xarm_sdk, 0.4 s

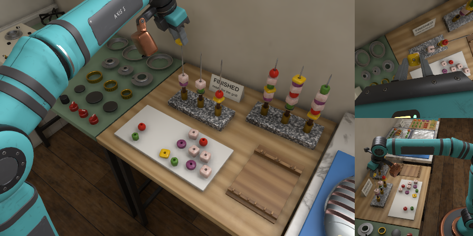R 762 63 282, 35 -11 -93, -29 -96 0, 30. Camera 120 -371 737, 55 41 -73, 54 -84 -6
arm.set_servo_cartesian([761.8, 62.5, 282.5, 180.0, -21.2, -16.9])
arm.set_gripper_position(235)

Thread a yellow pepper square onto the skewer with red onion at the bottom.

arm.set_servo_cartesian([763.0, 62.1, 233.0, 180.0, -21.2, -16.9])
arm.set_gripper_position(221)
